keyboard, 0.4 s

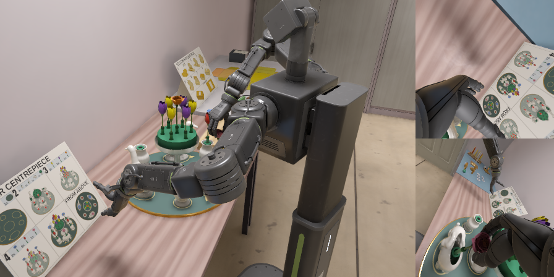R 62 646 1245, -2 100 3, -75 0 -66, 35, tips 13 15 104, 20 62 105, 5 63 105, -9 35 49, -18 35 44. L -304 699 891, -84 22 50, -18 -98 12, 81, tips 13 12 103, 17 -91 104, 4 -92 105, -11 -92 102, -23 -90 84. Base. Camera 864, 1 48 88, 100 -3 0

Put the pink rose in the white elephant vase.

R> a1 f7 i1 x19 middle 0 -2 0 ring 0 0 -1
